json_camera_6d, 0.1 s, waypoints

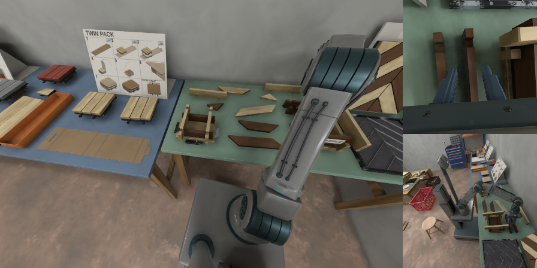R 554 -145 638, 33 71 62, -14 69 -71, 36. Base. Camera 1320, 0 -56 -83
{"arm": {"position": [0.554, -0.145, 0.638], "rotation": [0.934, -0.151, -0.325, -0.136, 0.690, -0.711], "gripper": 0.036}, "base": [0.000, 0.000, 0.000]}

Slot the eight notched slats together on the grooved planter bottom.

{"arm": {"position": [0.554, -0.131, 0.651], "rotation": [0.933, -0.155, -0.325, -0.132, 0.693, -0.709], "gripper": 0.036}, "base": [0.000, 0.000, 0.000]}
